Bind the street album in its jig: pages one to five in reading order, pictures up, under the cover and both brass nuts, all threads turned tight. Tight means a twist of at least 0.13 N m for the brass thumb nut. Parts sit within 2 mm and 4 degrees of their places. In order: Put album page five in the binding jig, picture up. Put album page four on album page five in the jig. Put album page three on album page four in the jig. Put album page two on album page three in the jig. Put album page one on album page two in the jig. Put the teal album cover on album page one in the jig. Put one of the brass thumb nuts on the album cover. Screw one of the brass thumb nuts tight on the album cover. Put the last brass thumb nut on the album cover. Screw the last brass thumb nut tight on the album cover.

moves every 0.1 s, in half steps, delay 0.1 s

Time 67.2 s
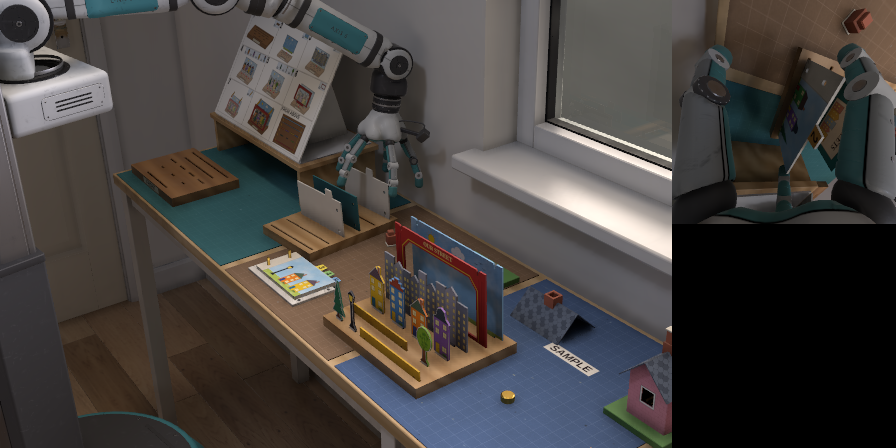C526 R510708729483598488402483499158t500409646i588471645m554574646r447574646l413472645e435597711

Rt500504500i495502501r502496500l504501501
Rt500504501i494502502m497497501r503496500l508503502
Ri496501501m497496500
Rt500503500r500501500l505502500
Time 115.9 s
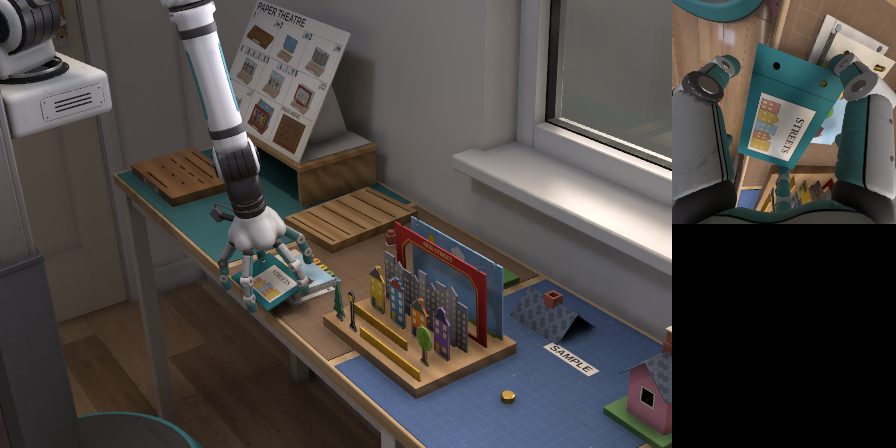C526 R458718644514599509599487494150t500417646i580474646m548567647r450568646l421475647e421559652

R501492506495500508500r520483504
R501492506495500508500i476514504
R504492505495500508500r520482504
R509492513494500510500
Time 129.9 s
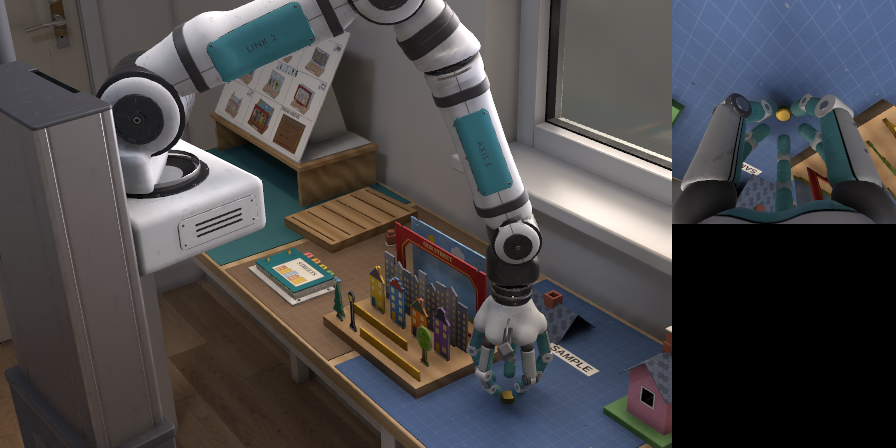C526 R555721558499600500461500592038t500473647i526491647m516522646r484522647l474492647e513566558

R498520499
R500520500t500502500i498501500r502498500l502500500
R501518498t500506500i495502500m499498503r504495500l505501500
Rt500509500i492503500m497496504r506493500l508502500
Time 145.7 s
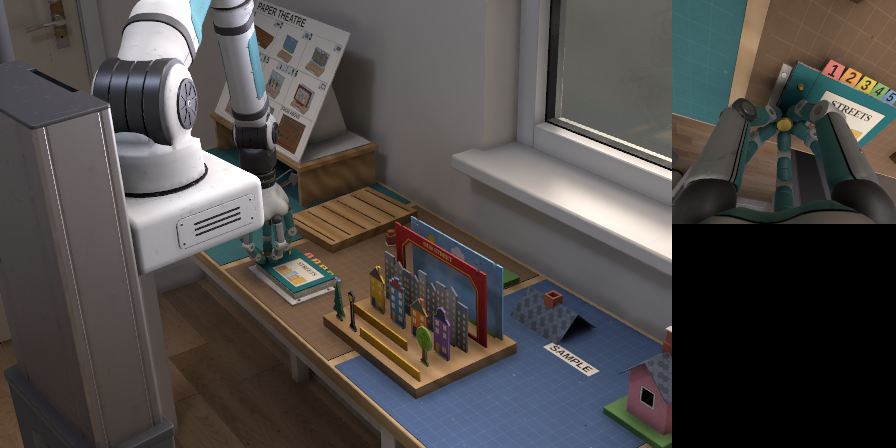C526 R455719669500600499502499400022t500481645i519494646m511515645r489515645l482494645e448561634

hold
Rt500499501i502499501m501502501r499502501l498499501
R501498498502490501500t500498501i503499501m501502501r498502501l497499501
R501498498502452501500t500497501i503499501m501503501
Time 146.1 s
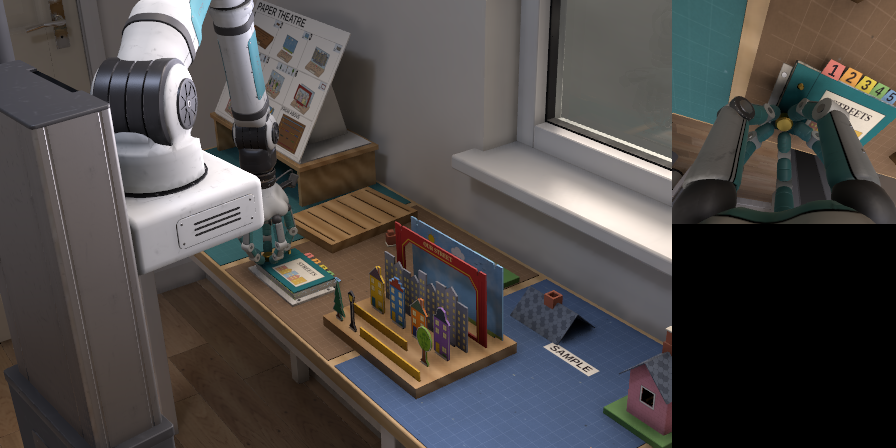C526 R455719669500600499503499400027t500478646i521494645m513517645r488518645l479493645e448561634

R499498497500416500500i502499501m501502501r498502501
R499498497500402500500m501502501
R499498497500398500500
R501498498500398500500
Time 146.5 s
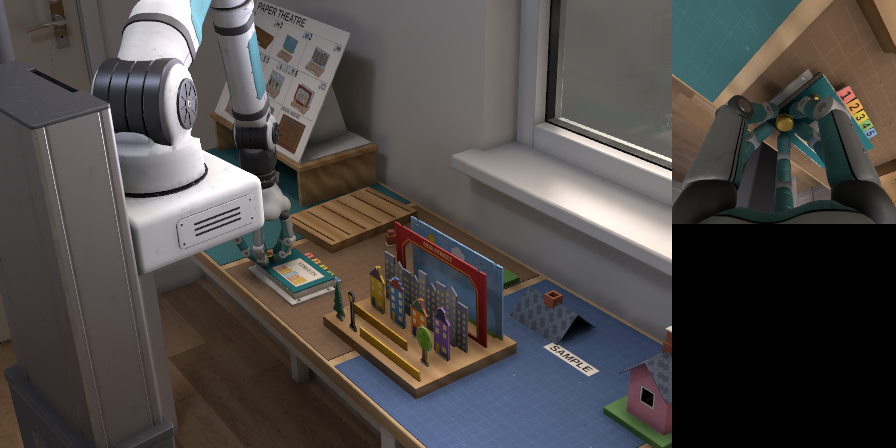C526 R455719669500600500561500421032t500476646i523493646m514519646r486519646l477493646e448561634

R501498498502398501500
R499498497502398501500
R500498496500398500500
R499498497500398500500
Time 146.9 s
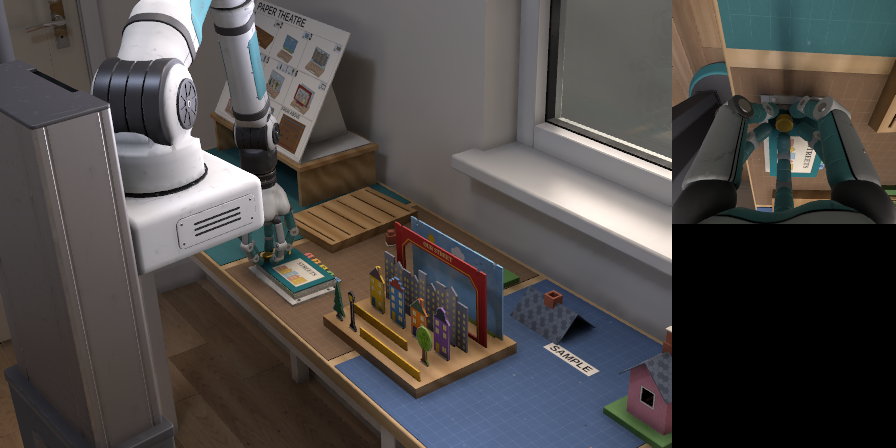C526 R455719669500600500599500487032t500476646i523493646m514520647r486520646l477493646e448561634

R499498497500398500500
R499498497500398500500
R501498498500398500500
R501498498500398500500
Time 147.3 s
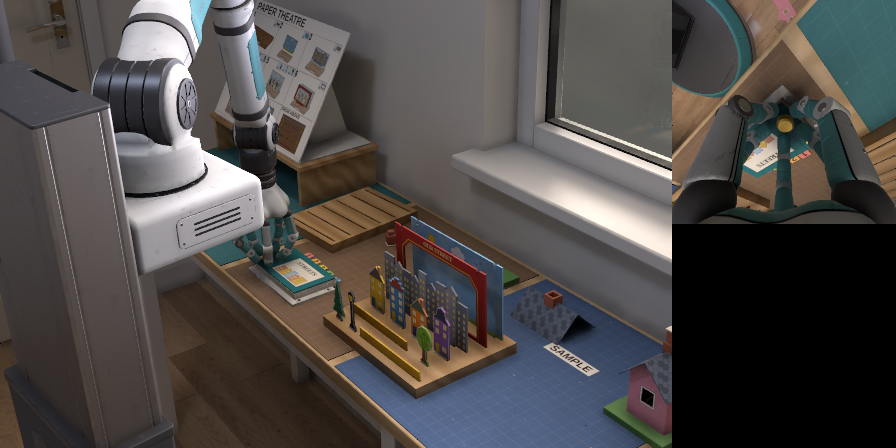C526 R455719669500600500585500552032t500476646i523493646m514520647r486520646l477493646e448561634

R499498497500398500500
R499498497502398501500
R499498497502398501500
R499498497500398500500
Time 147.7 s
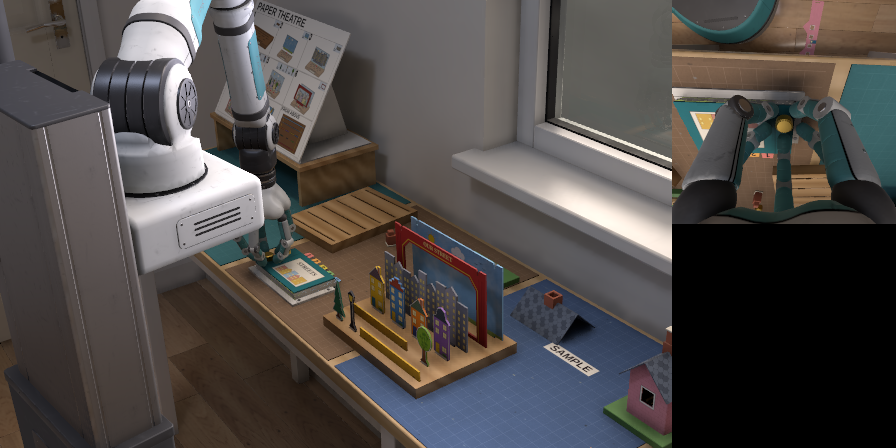C526 R455719669500600500514500599032t500476646i523493646m514520647r486520646l477493646e448560634

R499498497500398500500
R499498497500398500500
R501498498501398498500
R501498498501398498500
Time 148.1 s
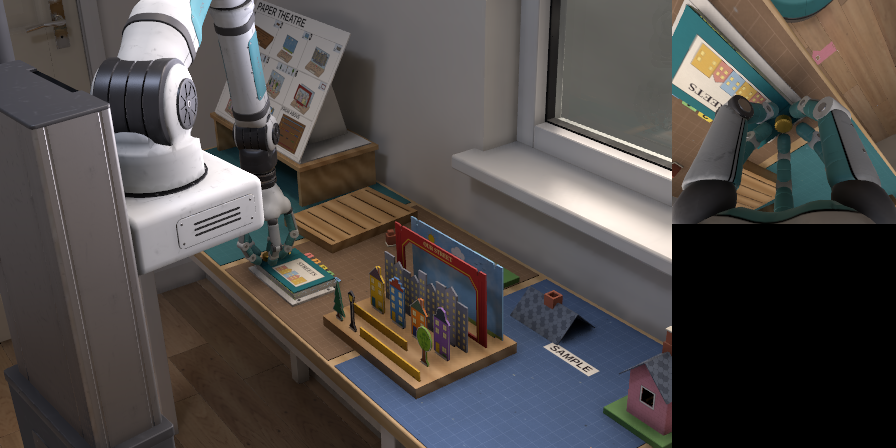C526 R455719669500600500441500580032t500476646i523493646m514520647r486520646l477493646e448561634

R499498497500398500500
R499498497500398500500
R499498497500398500500
R499498497500398500500
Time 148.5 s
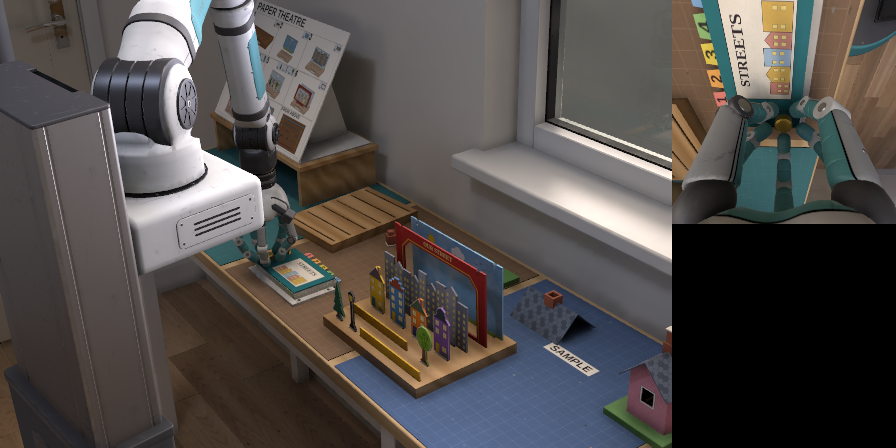C526 R455719669500600500403500525032t500476646i523493646m514520647r486520646l477493646e448561634

R499498497500398500500
R499500497500398500500
R499500497500398500500
R501498498500398500500
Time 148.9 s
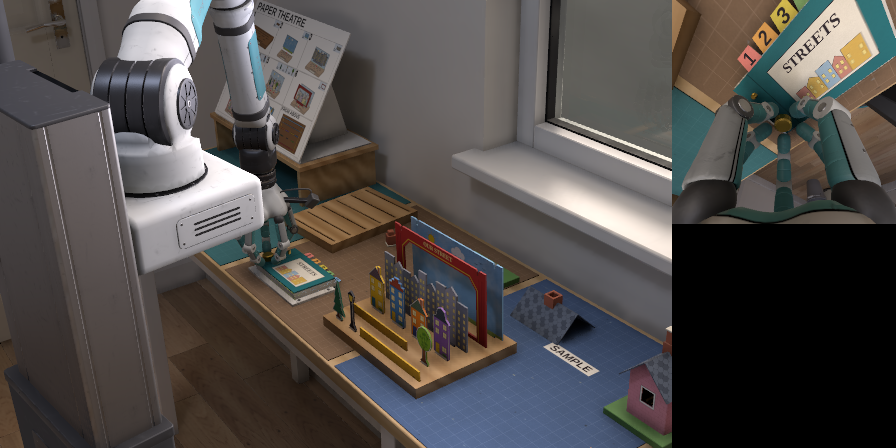C526 R455719669500600500414500449032t500476646i523493646m514520647r486520646l477493646e448561634

R501498498500412500500
R499498497502450501500
hold
hold
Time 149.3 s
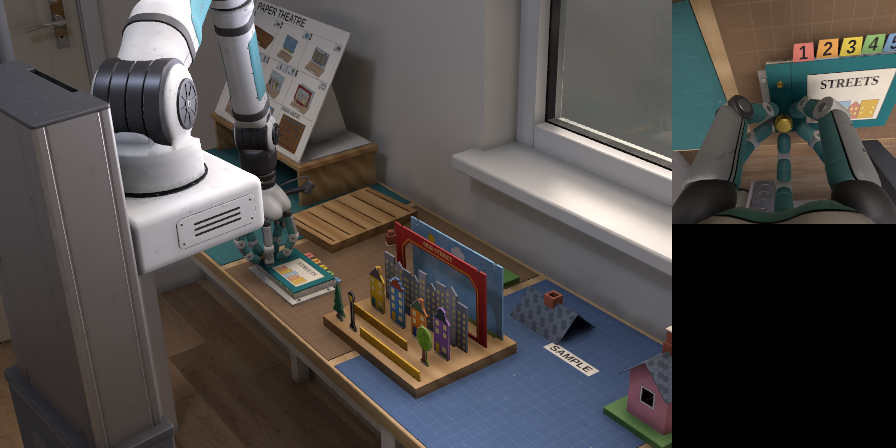C526 R455719669500600500459500409032t500476646i523493646m514520647r486520646l477493646e448561634

Rm500499500
Rt500504500i496501500m498496500r502497500l503501500
Rt500505500m497496500l504501500
Rt500505500i495501500m497496500r503496500
Rt500504500i496501500m497497500r503496500l504501500
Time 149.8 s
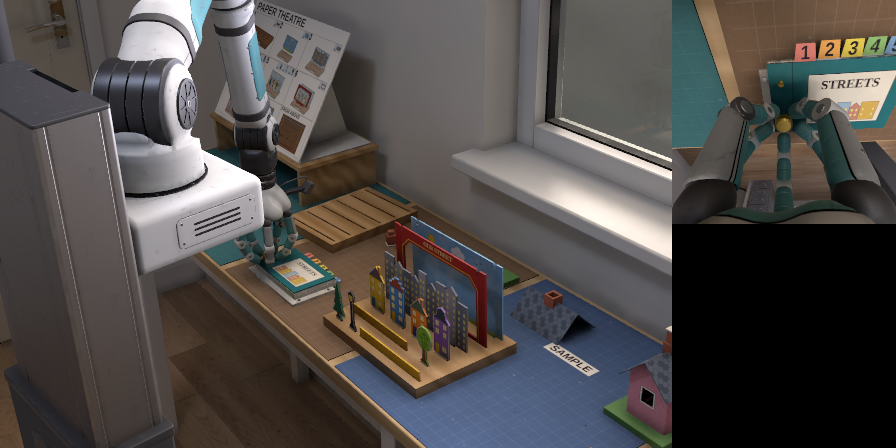C526 R455719669500600500458500409026t500480647i520494647m512517647r487518646l480493646e448561634

Rt500502499i496501499m497496498r502497499l503501499
Rt500507496i490503495m493491494r506492495l510503495
Rt500507496i490503494m494491494
Rt500506497i492503495m496494496l507502496
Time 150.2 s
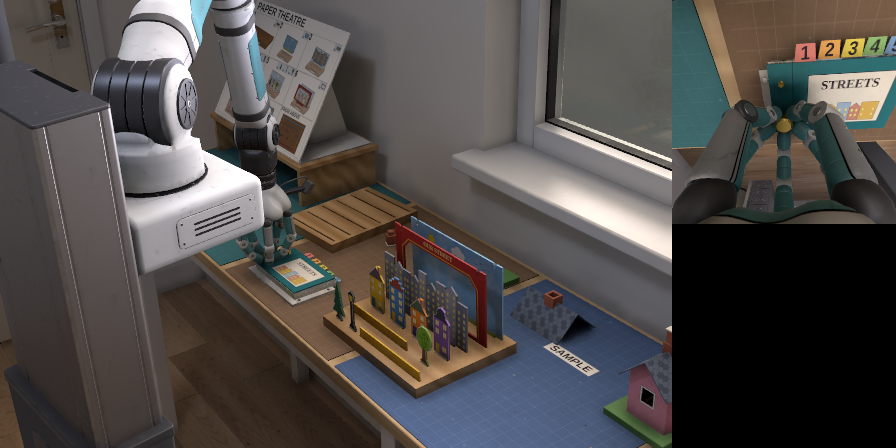C526 R455719669500600500458500409017t500483646i517495646m509513645r490513645l484494645e448561634

R499498497500530500500t500506497m495493496l507503496
R499498497500572500500i492503496l508503496
R499498497500596500500i491503495r504494496
R499498497500602500500t500508496i490503494m494491494r505492495l510503495
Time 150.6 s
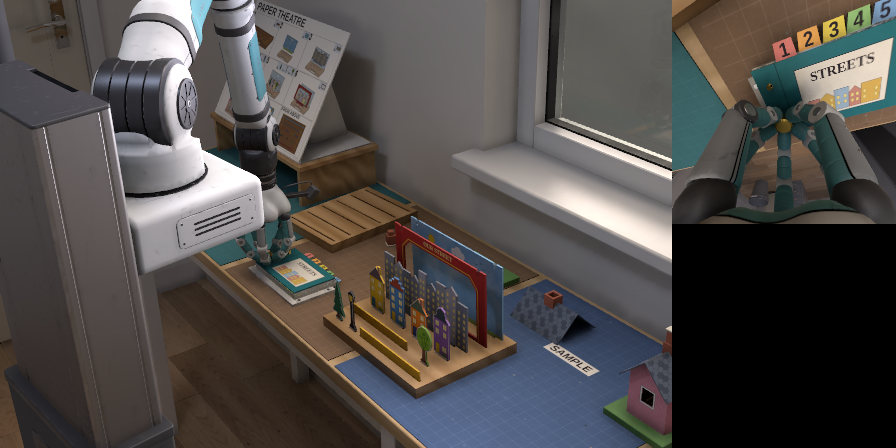C526 R455720669500600500423500437017t500483645i516495645m509513645r491513645l484495645e448561635

R499498497500602500500t500509495i488504493m493490493r505491494l511503493
R499498497500602500500t500510495i487504493m492489492r506490493l513504493
R500498496500602500500
R500498496500602500500i487504492r506489493
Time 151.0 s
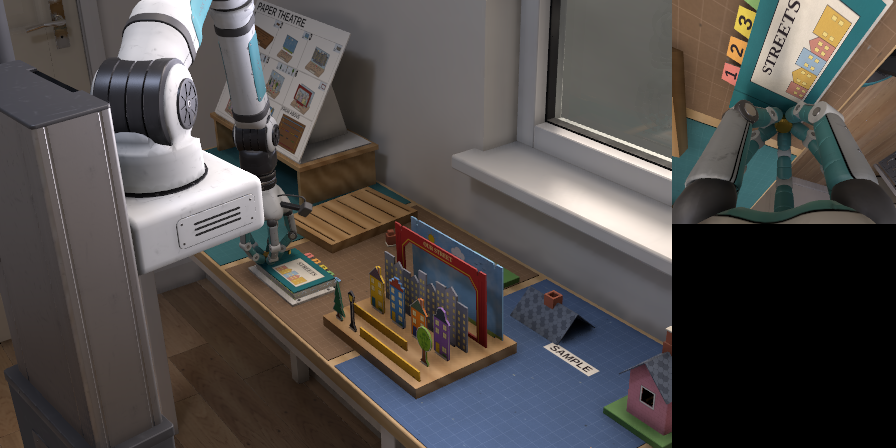C526 R455720669500600500400500509016t500483645i516495645m509512645r491513644l484495645e448561635

R500498496500602500500i487504493
R499498497500602500500
R499498497500602500500
R500498496500604500500t500509495i488503493m493490493r506490494
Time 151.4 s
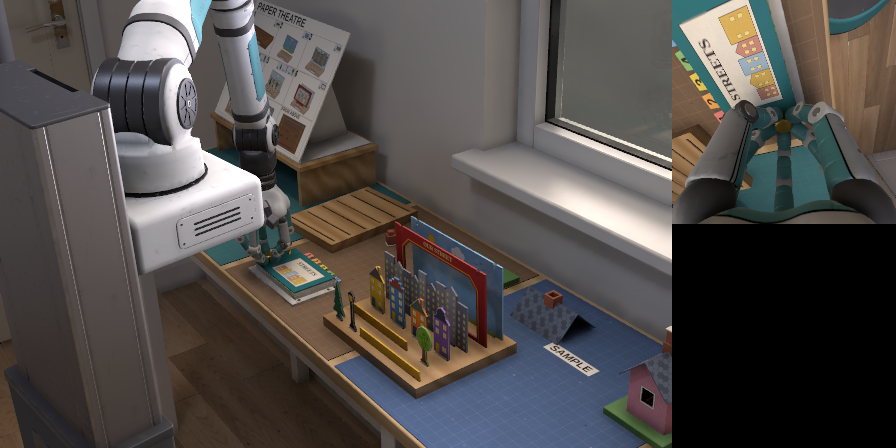C526 R455720669500600500436500577016t500483645i516495645m509513645r491513644l484495645e448561635

R500498496500604500500
R500498496499602502500
R500498496499602502500
R500498496500602500500
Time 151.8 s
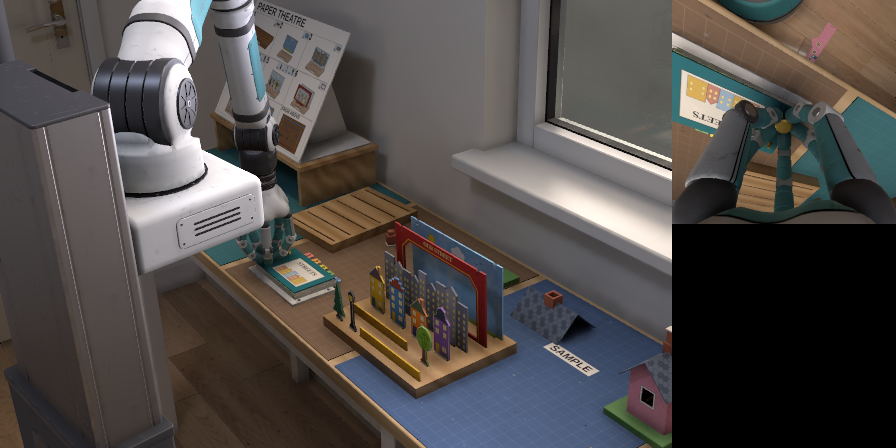C526 R455720669500600500509500600016t500484645i516495645m509513645r491513645l484495645e448561635

R498498496500602500500
R498496496500602500500
R500496496500602500500
R499498497500602500500
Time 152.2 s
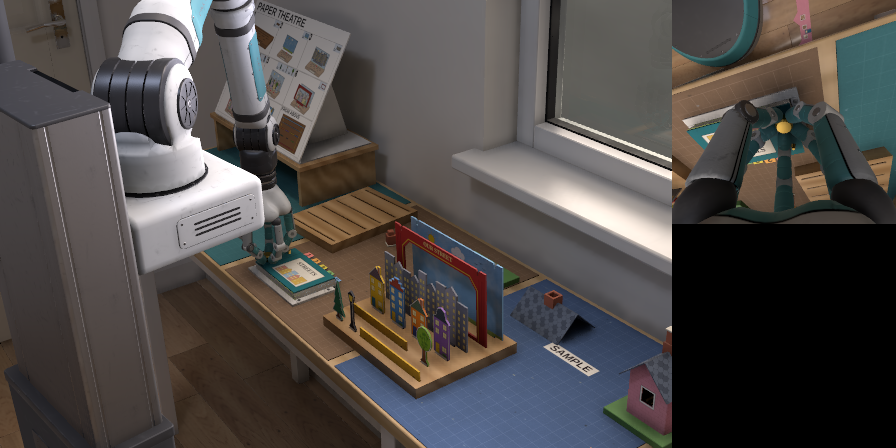C526 R455720669500600500569500572016t500484645i516495645m509513645r491514645l484495645e448561635

R499498497500602500500
R499496497501602498500
R498496496501604498500t500508496r505489494l512503493
R499498497502604501500
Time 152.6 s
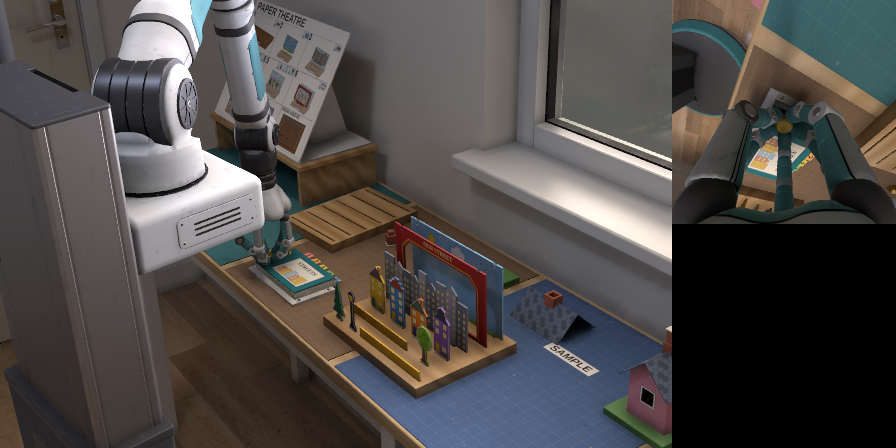C526 R455720669500600500600500503016t500484645i516495645m510513645r491513645l485495645e448561635

R499498497502602501500
R499496497500602500500
R499496497500602500500
R499498497500602500500i488503494m492490494r504490494
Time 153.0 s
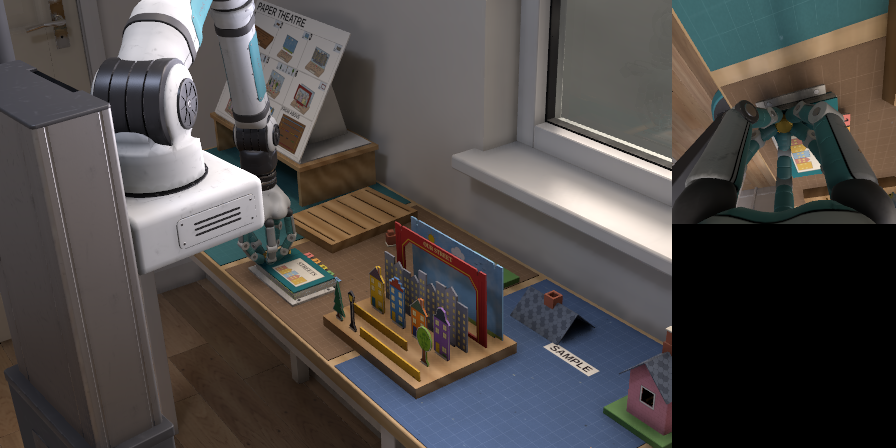C526 R455720669500600500573500431016t500483645i516495645m510513645r491513645l485495645e448561635

R499496497500602500500
R499496497500600500500t500507497i490502495m494492495r503491495l510503495
R499496497500568500500t500503499i496501498m497497498r501496498l504501498
Rt500501500i500501500m500500499r501500500l500501500
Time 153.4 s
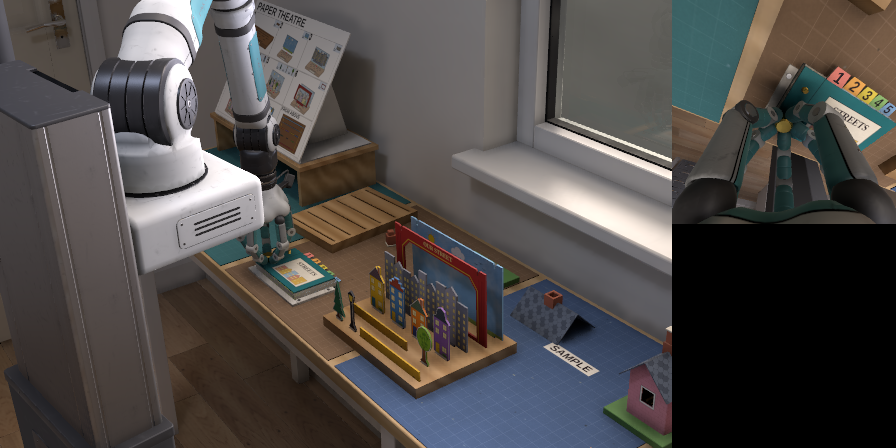C526 R455720669500600500508500400016t500483646i516495646m509513646r491513645l484495645e448561635

R499496497501504498500t500500499i500500499r500501500l500500499
Rt500500499i500500499m500500499l500500499
Rt500499499i500500499m500501499r499500499l500500499
Rt500498500i502500500m501502500r498502500l498499500
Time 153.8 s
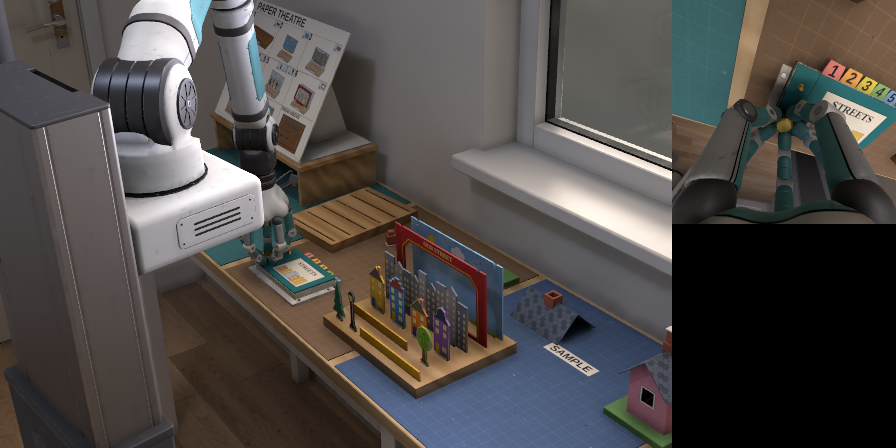C526 R455719669500600500502500400020t500481646i518494645m510514645r490514645l483494645e448561635

Rt500496500i504499500m503504500r497503500l496499500
Rt500497500i503499500m502503500r498503500
Rt500497500i503499500m502503501r498502501l497499501
R499498497500498500500m502502501r498502501l498499501
R499498497500466500500i502499501m502502501r498502501l498499501
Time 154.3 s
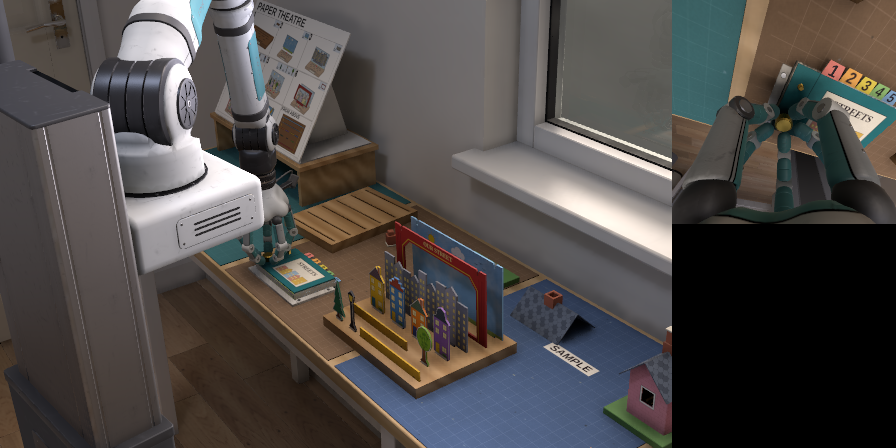C526 R455719669500600500503500400028t500477646i522493645m513518645r488517645l479493645e448561635

R501498498500424500500t500499501
R501496498500402500500r499502501l498500501
R499496497500398500500
R499498497500398500500
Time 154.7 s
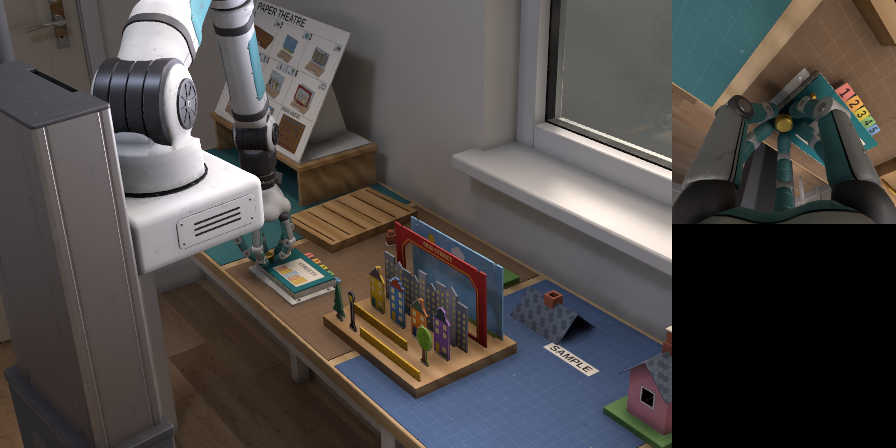C526 R455719669500600500556500417032t500476647i523493646m514519646r486519646l477493646e448561634

R499498497500398500500
R499498497499398502500
R499498497499398502500
R501498498500398500500
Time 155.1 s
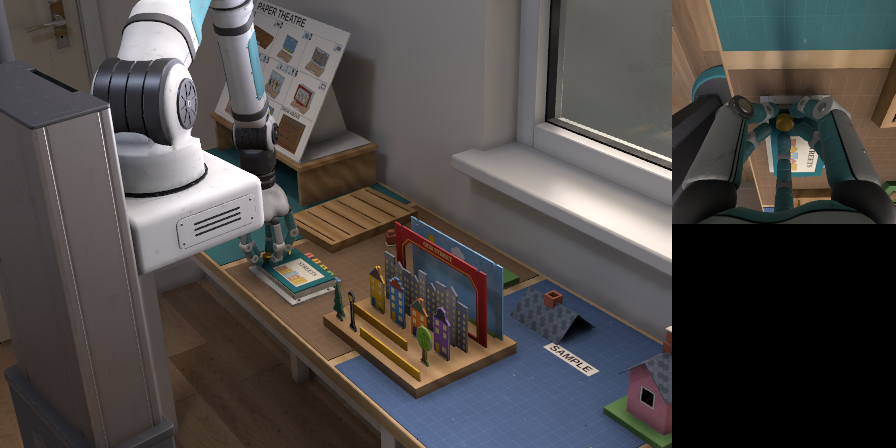C526 R455719669500600499598500481032t500476647i523493646m514519646r486520646l477493647e448561634

R501498498502398501500
R499498497502398501500
R499498497500398500500
R499498497500398500500
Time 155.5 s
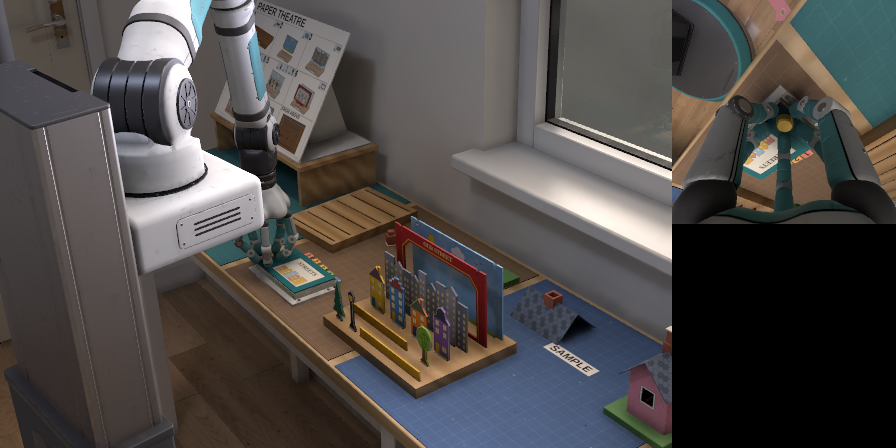C526 R455719669500600500583500556032t500476647i523493646m514519646r486520646l477493647e448561634

R499498497500398500500
R499498497500398500500
R501498498500398500500
R501498498500398500500
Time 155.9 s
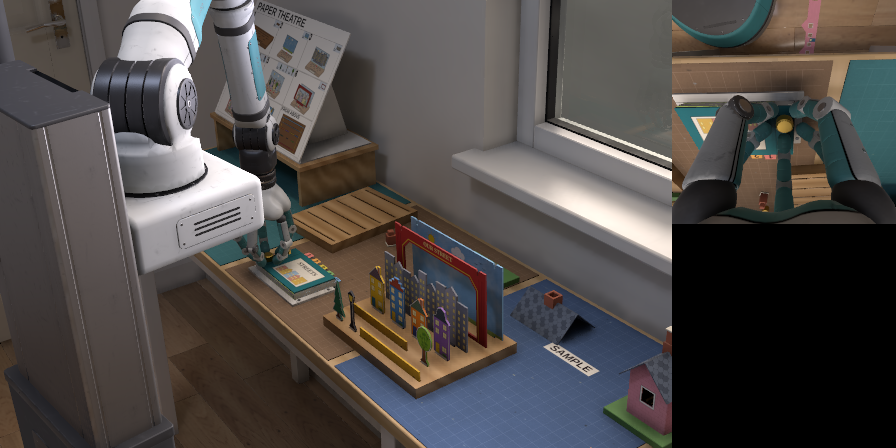C526 R455719669500600500520500598032t500476647i523493646m514519646r486520646l477493647e448561634

R499498497500398500500
R499498497500398500500
R499498497500398500500
R499498497500398500500
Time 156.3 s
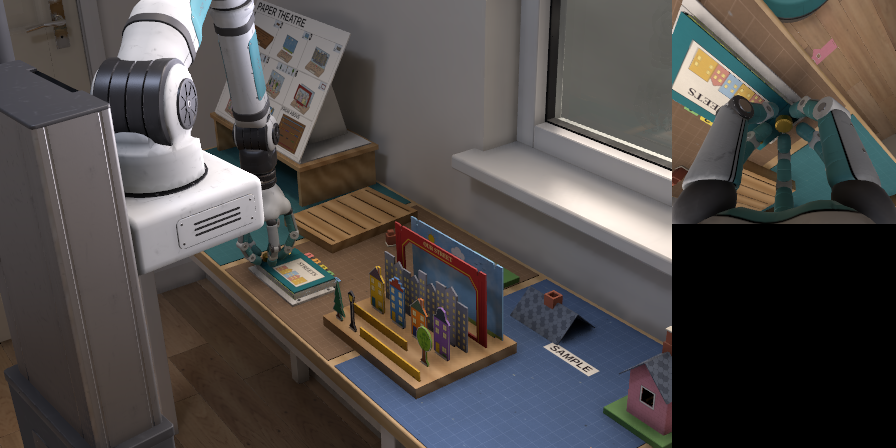C526 R455719669500600500445500584032t500476647i523493646m514519646r486520646l477493647e448561634

R499498497502398501500
R499498497502398501500
R501498498501398498500
R501498498501398498500
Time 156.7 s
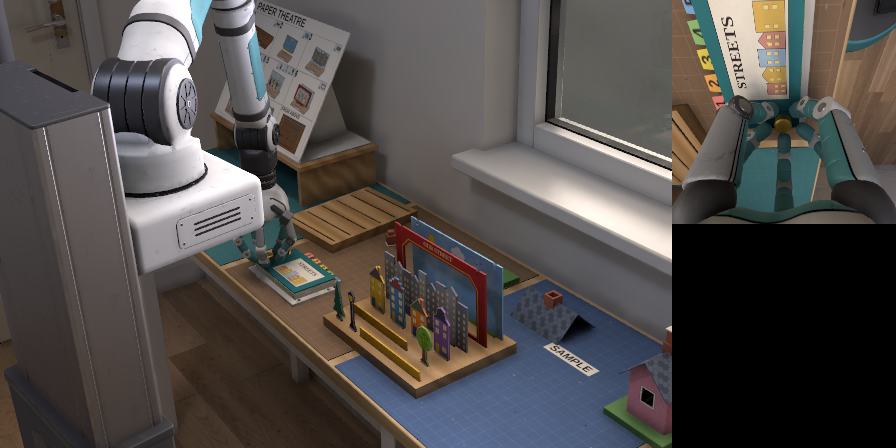C526 R455719669500600500402500521032t500476647i523493646m514519646r486520646l477493647e448561634

R499498497500398500500
R499500497500398500500
R499500497500398500500
R499498497500398500500
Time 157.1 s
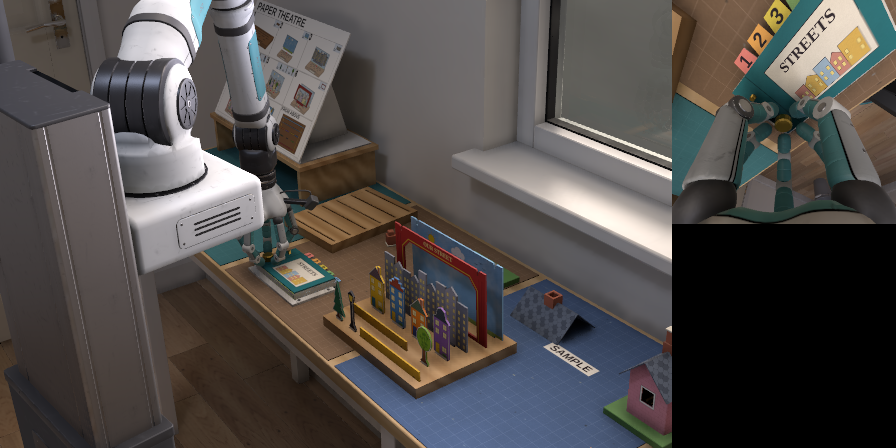C526 R455719669500600500416500446032t500476647i523493646m514519646r486520646l477493647e448561635

R499498497500404500500t500499500
R499498497500438500500
hold
R501498498500496500500
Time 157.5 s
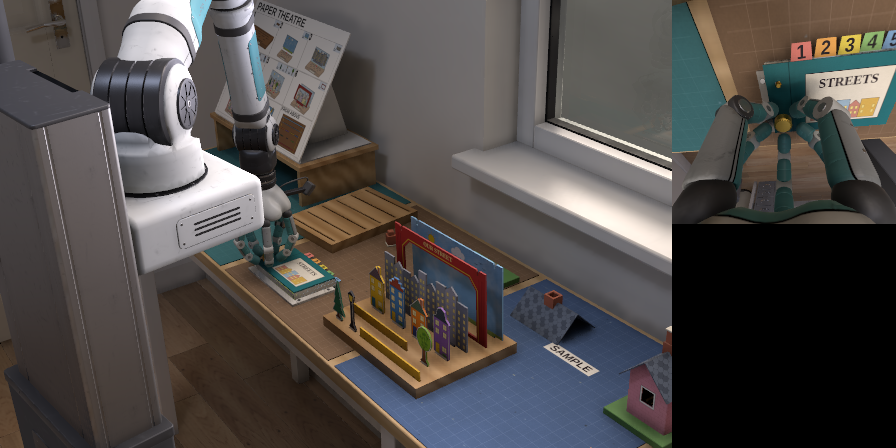C526 R455719669500600500458500409033t500475647i523493646m514519646r486520646l477493647e448561635

hold
hold
R499498497t500501500i499500500r500499500l501500500
Rt500505500i496501500m498497500r502496500l505501500
hold
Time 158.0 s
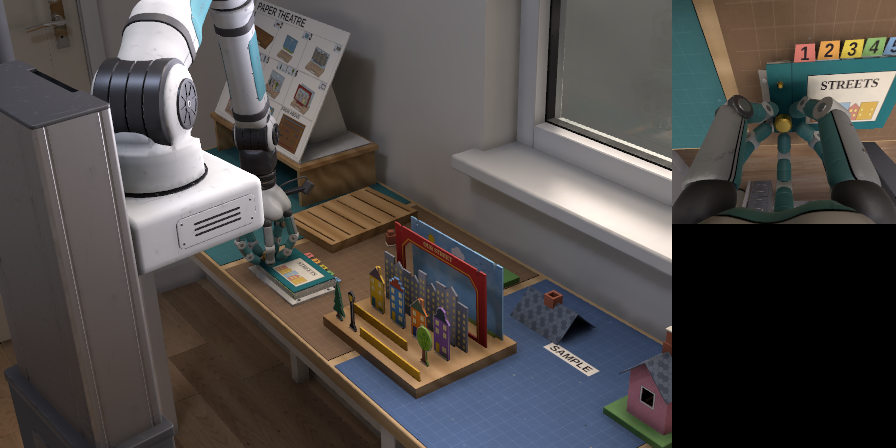C526 R455719669500600500458500409031t500477647i522493646m514519646r486519647l478493647e448561635

Rt500505500i496501500m497497500r503496500l505502500
Rt500504500i496501500m497497500r503497500
Rt500503499i497501499m498498499r502497499l504501499
Rt500507497i491503496m495493496r506492496l510503495
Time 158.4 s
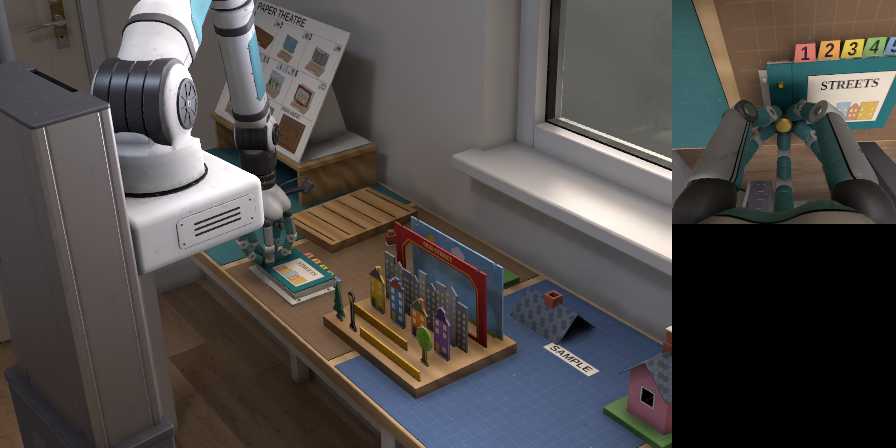C526 R455719669500600500458500409022t500481647i518494647m511516646r489515647l482494647e448561635

Rm495493496
R499498497502504501500t500505497m497495497r504495496l507502496
R499498497502540501500t500504498i494502497m498497498r503496497
R499500497500580500500i495502497r502496497l505502497
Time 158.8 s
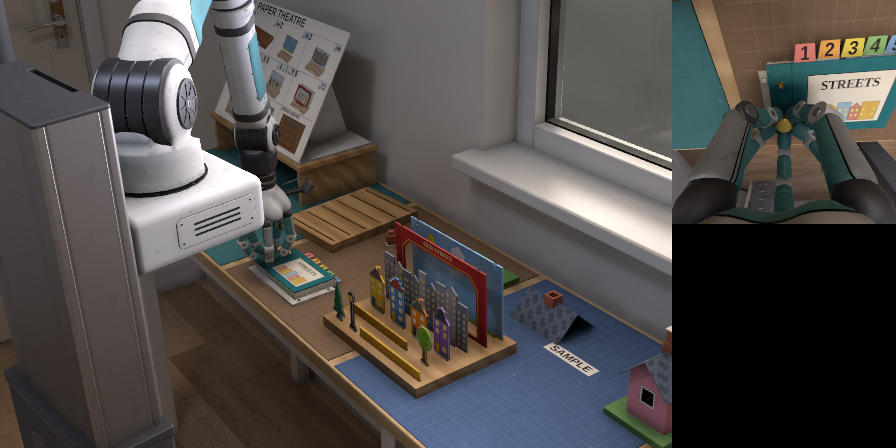C526 R455720669500600500447500415017t500483646i516494646m510513645r491514645l484495646e448561635

R499500497500598500500r501496498
R500498496500600500500i493502497m496496498r502494497l507502497
R500498496500602500500t500506497i491503495m495494496r504492496l509502495
R499498497500602500500i491503495l510502495
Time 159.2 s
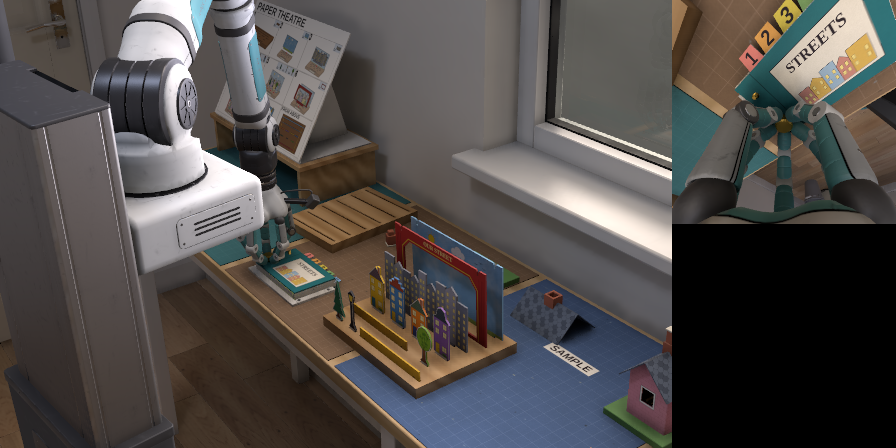C526 R455720669500600500403500475017t500483646i516494646m510513645r490514645l484495646e448561635

R499498497500602500500i492503496
R499498497500602500500m496495497
R499498497500602500500
R499498497500604500500
